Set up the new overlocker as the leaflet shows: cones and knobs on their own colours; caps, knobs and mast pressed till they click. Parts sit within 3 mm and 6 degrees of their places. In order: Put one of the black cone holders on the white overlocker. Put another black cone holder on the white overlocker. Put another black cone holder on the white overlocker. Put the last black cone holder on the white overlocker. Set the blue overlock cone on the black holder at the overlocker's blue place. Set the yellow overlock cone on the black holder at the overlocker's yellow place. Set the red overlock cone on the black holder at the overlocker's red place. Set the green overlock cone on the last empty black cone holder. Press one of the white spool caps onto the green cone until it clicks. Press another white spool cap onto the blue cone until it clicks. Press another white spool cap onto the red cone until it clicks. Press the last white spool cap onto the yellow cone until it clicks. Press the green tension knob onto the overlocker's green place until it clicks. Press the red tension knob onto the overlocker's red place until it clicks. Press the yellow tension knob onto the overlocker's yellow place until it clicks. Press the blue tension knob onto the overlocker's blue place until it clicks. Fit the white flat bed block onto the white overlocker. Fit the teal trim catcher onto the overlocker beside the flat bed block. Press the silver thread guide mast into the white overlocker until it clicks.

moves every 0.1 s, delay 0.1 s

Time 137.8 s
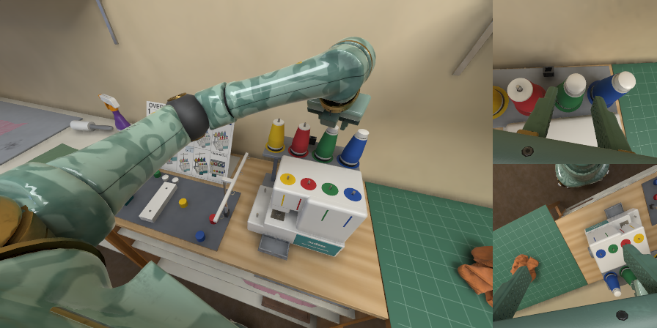C544 R557504273500600500413500549110e594479218 L551568358535578552584498446042e464550335 E530545

L445520507498488502500
L446521509498488502500
L447522510498488502500
L447523511498488501500
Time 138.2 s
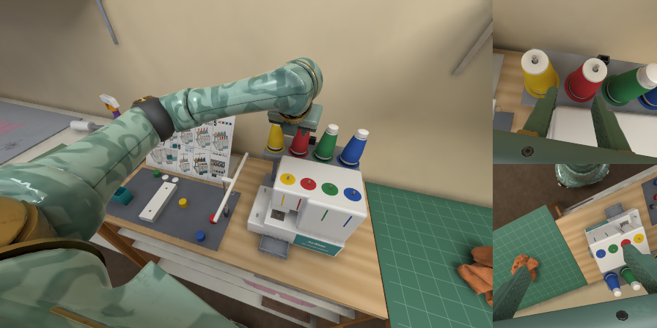C544 R557504273500600500413500549110e594479218 L528576362525579556592499462042e445553338 E530545

L448523512498488501500
L448524512498487501500
L449524513498487501500
L450524513498487501500
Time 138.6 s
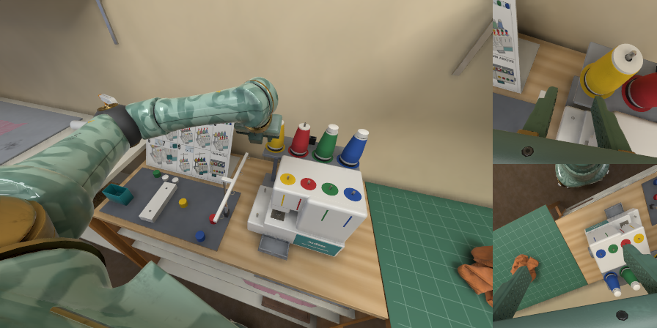C544 R557504273500600500413500549110e594479218 L505586367513580558598499479042e426556335 E530545

L450524513499487501500
L449523512499488501500
L449523512498488501500
L449523511498488500500
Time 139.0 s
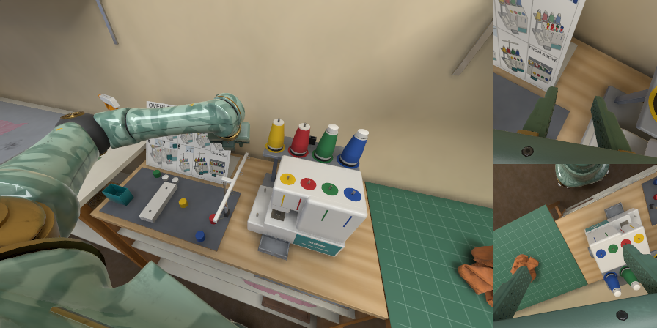C544 R557504273500600500413500549110e594479218 L483597373502582558600499498042e410558329 E530545

L449522511499488500500
L450522511499488500500
L450522511499488500500
L449522510499488500500
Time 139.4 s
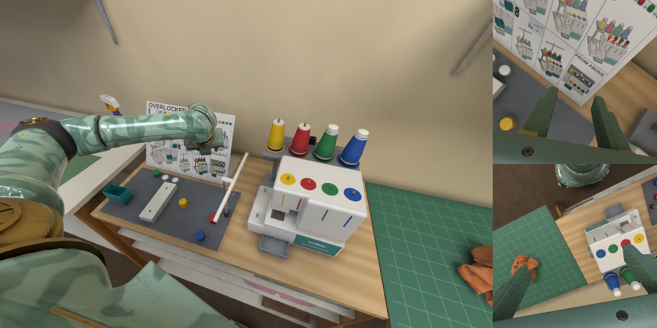C544 R557504273500600500413500549110e594479218 L461608378491583555599499517042e398556322 E530545

L449522510498488500500
L450523511498488500500
L451523511499489500500
L451524510499489500500
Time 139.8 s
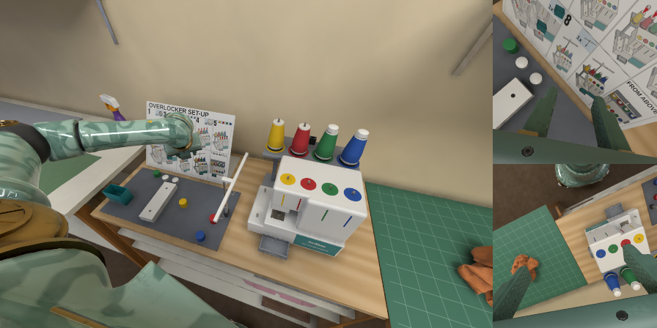C544 R557504273500600500413500549110e594479218 L438618383482585550594500535042e390554316 E530545

L452526510499488500500
L454528510499488500500
L457533509499487499500
L463536507499486499500
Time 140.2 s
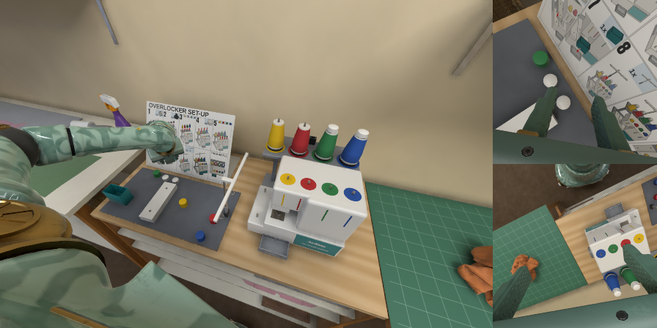C544 R557504273500600500413500549110e594479218 L417630388474585545586500551042e388554313 E530545

L475534504499488500500
L486529502500492500500
L495517500500496500500
hold
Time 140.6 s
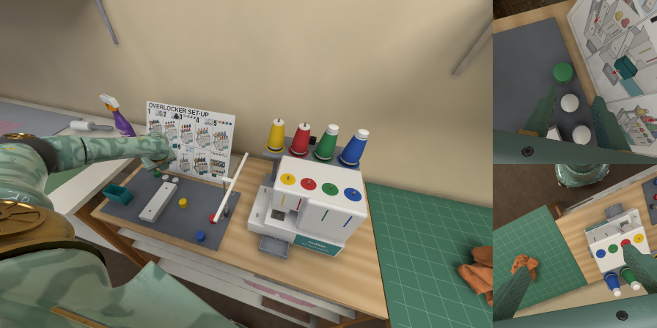C544 R557504273500600500413500549110e594479218 L405645391467586538576500565042e391561315 E530545

hold
hold
hold
hold
hold
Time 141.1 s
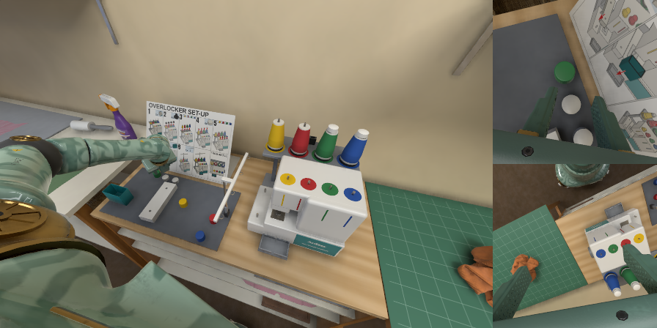C544 R557504273500600500413500549110e594479218 L405646391467586538575500566042e392562315 E530545

L501500500
hold
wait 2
L500507499500500500503
L500515499
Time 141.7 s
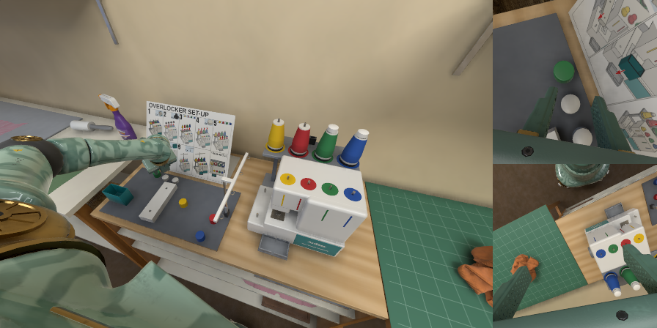C544 R557504273500600500413500549110e594479218 L405646391467586538575500566042e392562316 E530545

L500518500
L501517500
L500515499
L500512499
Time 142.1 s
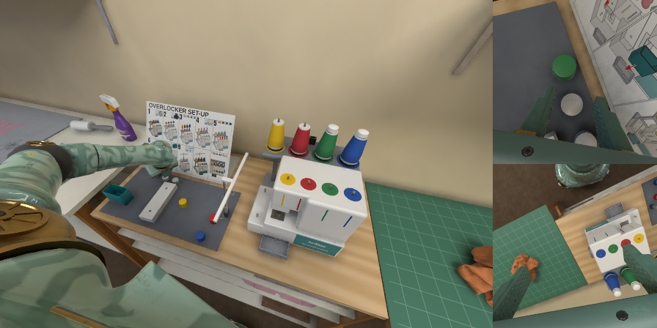C544 R557504273500600500413500549110e594479218 L405653391467587537575500566045e395566316 E530545

L500506499
hold
L500500500
hold
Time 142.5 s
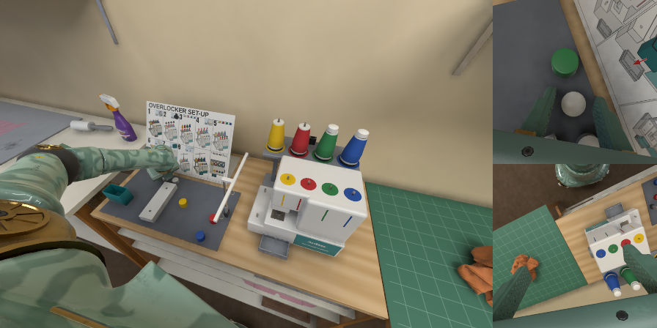C544 R557504273500600500413500549110e594479218 L405657391467586538575500566045e396568317 E530545

hold
L500499500500500500460
L500499500500500500460
L500499500500500499473
hold
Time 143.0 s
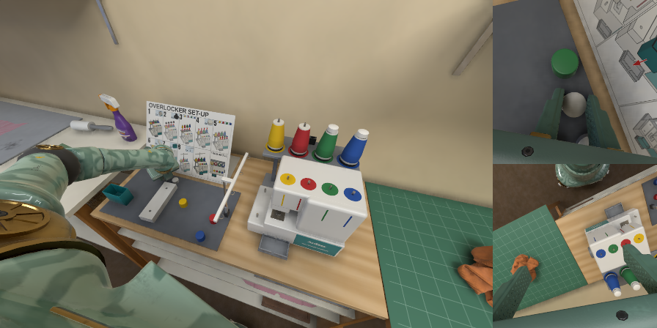C544 R557504273500600500413500549110e594479218 L405657391467587538575500566027e397568317 E530545

L501497499
L503485499500502500500
L507471500500506500500
L516462498500511500500
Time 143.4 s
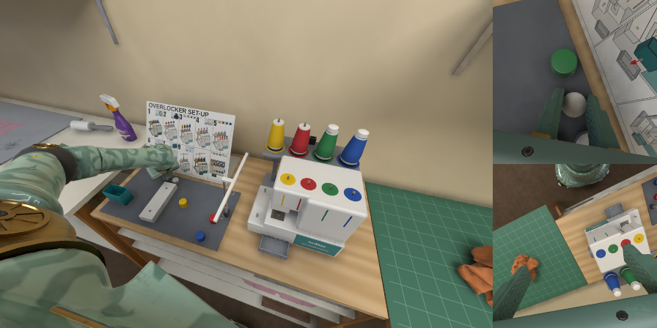C544 R557504273500600500413500549110e594479218 L406654391468587538576500565027e395566316 E530545

L525458497500514500500
L533459497500514500500
L538463496500514500500
L541466495500513500500
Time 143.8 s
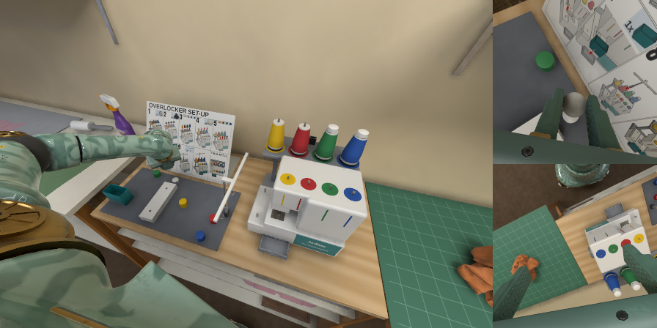C544 R557504273500600500413500549110e594479218 L416637390476586544587499549027e389557314 E530545

L543467495499513500500
L544468495499513500500
L544469494500513500500e507495508
L544469494500513500500
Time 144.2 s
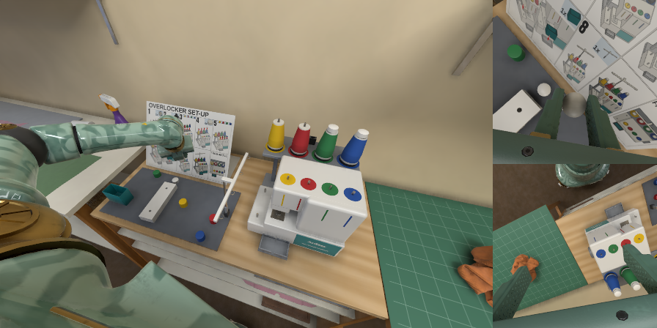C544 R557504273500600500413500549110e594479218 L434622387485587548595500531027e390555315 E530545

L544469494500513500500
L544470494500513500500
L544470494500513500500
L544469494499513499500
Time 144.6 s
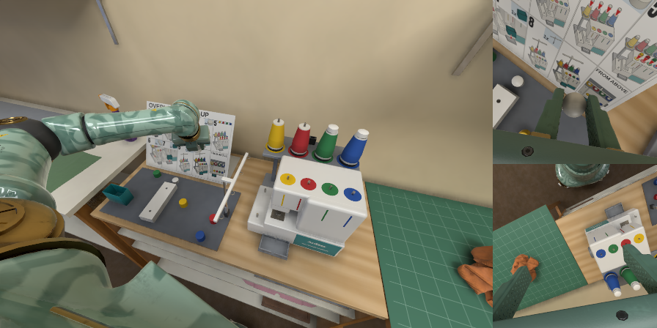C544 R557504273500600500413500549110e594479218 L454609385494586550599500511027e395554320 E530545

L544469494499514499500
L544469494500514500500
L543468494500513500500
L543468494500513500500
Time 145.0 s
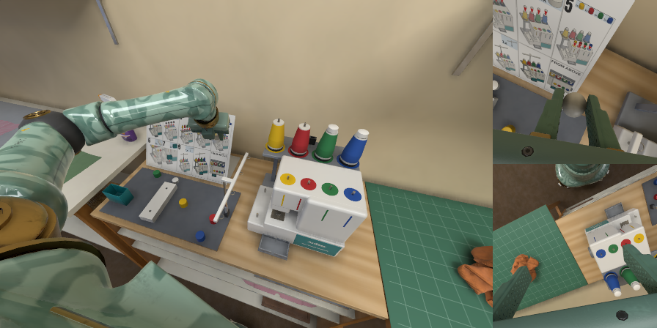C544 R557504273500600500413500549110e594479218 L473595382505587550600500490027e404554326 E530545

L543469493500513500500
L544470493500512500500
L545470493500512499500
L545471493500513499500
